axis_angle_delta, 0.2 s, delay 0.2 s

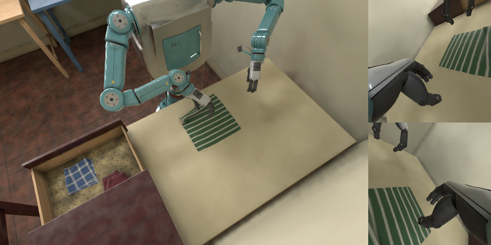R 407 -45 157, 17 7 -98, 86 49 18, 48, tips 15 15 124, 21 78 125, 4 78 125. L 392 240 151, 0 -1 -100, -86 51 0, 49, tips 15 -15 124, 21 -78 125, 4 -79 125. Base. Camera 820 -355 1005, -42 20 -89, 49 87 -3

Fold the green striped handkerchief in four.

right position: 1.0 -1.4 -1.1; rotation: 0.12 0.13 -0.98 13.1; gripper: 4.8; thumb: 0.0 0.0 0.0; index: 0.0 -0.1 0.1; middle: 0.0 0.0 0.0
left position: 0.0 0.0 0.0; thumb: 0.0 0.0 0.0; index: 0.0 0.0 0.0; middle: 0.0 0.0 0.0
base: 0.0 0.0 0.0
